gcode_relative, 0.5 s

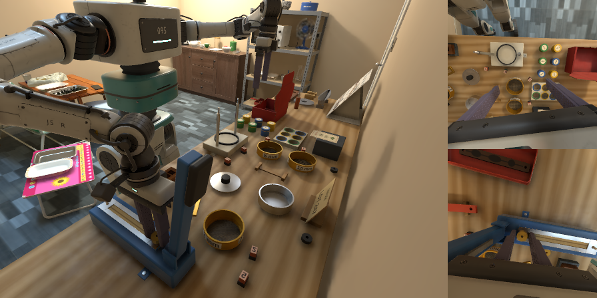R 415 -442 82, 7 -1 -100, -98 16 -7, 37. L 458 224 296, 0 0 -100, 0 100 0, 128. Base. Camera 662 -696 524, -30 80 -52, 92 38 5

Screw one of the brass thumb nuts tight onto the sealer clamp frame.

T1 G91 G1 X-0.3 Y-0.8 Z-0.5 A-0.3 B0.3 C0.8 S36.6
